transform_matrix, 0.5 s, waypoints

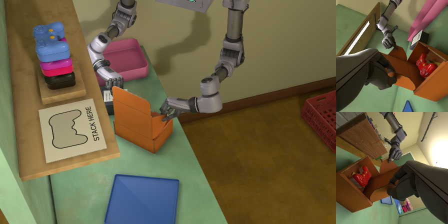R 389 -150 192, 51 33 -79, 4 91 41, 0, tips 14 38 123, 21 49 124, 5 45 63, -12 43 56, -28 39 52. L 418 80 191, 49 -47 -73, 19 88 -44, 0, tips 14 -37 123, 21 -49 124, 5 -44 63, -12 -42 57, -28 -39 51. Base. Camera 1431 546 1382, -64 -28 -72, -40 91 1
right matrix: -0.856 0.038 0.515 0.389 0.242 0.911 0.335 -0.150 -0.456 0.411 -0.789 0.192; gripper: 0.000; thumb: 0.014 0.038 0.123; index: 0.021 0.049 0.124; middle: 0.005 0.045 0.063; ring: -0.012 0.043 0.056; little: -0.028 0.039 0.052
left matrix: -0.852 0.189 0.489 0.418 -0.076 0.878 -0.472 0.080 -0.518 -0.439 -0.734 0.191; gripper: 0.000; thumb: 0.014 -0.037 0.123; index: 0.021 -0.049 0.124; middle: 0.005 -0.044 0.063; ring: -0.012 -0.042 0.057; little: -0.028 -0.039 0.051
base: 0.000 0.000 0.000

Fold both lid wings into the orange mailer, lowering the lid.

right matrix: -0.731 0.235 0.640 0.380 0.488 0.836 0.250 -0.117 -0.476 0.496 -0.726 0.182; thumb: 0.017 0.049 0.119; index: 0.020 0.039 0.120; little: -0.027 0.040 0.051
left matrix: -0.803 0.005 0.597 0.400 -0.315 0.845 -0.431 0.050 -0.507 -0.534 -0.677 0.182; thumb: 0.016 -0.047 0.120; index: 0.020 -0.041 0.119; middle: 0.005 -0.045 0.063; ring: -0.012 -0.043 0.056; little: -0.027 -0.040 0.051
